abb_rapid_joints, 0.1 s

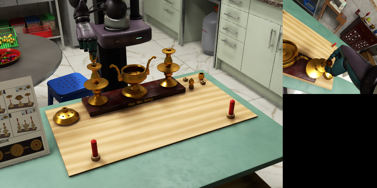R joints 48 11 4 116 46 32 -77, 426 -229 267, 0 0 -100, 100 -4 0, 14, tips 15 26 124, 15 64 125, 7 45 63, -10 43 56, -22 42 51. Torso joints 728. Base. Camera 1680 -517 809, -80 32 -50, 38 92 -3
MoveAbsJ [47.7,11.4,4.5,116.0,46.4,32.0,-77.0], vmax, fine, tool0;
g_MoveTo 13.7;
Set_thumb [14.9,25.9,124.2];
Set_index [15.0,64.0,125.3];
Set_middle [6.9,45.2,62.6];
Set_ring [-10.1,43.1,55.7];
Set_little [-22.0,42.0,50.5];
Set_torso [728.1];
Set_base [0.0,0.0,0.0];

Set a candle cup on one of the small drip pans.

MoveAbsJ [48.0,12.0,4.8,116.4,47.4,31.3,-78.3], vmax, fine, tool0;
g_MoveTo 0.0;
Set_thumb [17.9,46.9,118.2];
Set_index [18.0,45.0,119.3];
Set_middle [6.9,44.7,62.9];
Set_ring [-10.4,42.6,56.0];
Set_little [-21.3,41.2,51.2];
